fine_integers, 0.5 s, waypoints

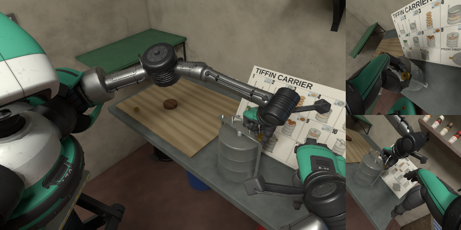R 651 38 278, 8 38 -92, 20 90 39, 96, tips 15 -12 123, 21 106 124, 4 106 125, -13 107 122, -28 104 102. L 609 235 206, 0 4 -100, 17 -98 -4, 18, tips 15 -30 124, 23 -64 125, 6 -63 124, -10 -40 64, -21 -39 58. Base. Camera 483 -313 706, -19 78 -60, 98 16 -10
65111,3806,27774,3264,30226,6062,9600,1497,-1209,12305,2110,10568,12423,396,10635,12531,-1253,10672,12161,-2814,10438,10222,60905,23481,20573,-30920,-2634,-31,1839,1517,-3001,12350,2338,-6417,12506,568,-6263,12411,-959,-4048,6434,-2136,-3898,5784,0,0,0

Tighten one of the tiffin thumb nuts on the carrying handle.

65165,3683,27839,3266,30225,6066,9600,1492,-1200,12307,2113,10563,12425,394,10631,12533,-1256,10666,12164,-2816,10434,10224,60873,23679,20573,-30410,6016,-38,337,1704,-4973,11755,2168,-5214,12204,567,-5481,12122,-951,-4029,5863,-2075,-3978,5328,4,-12,-4
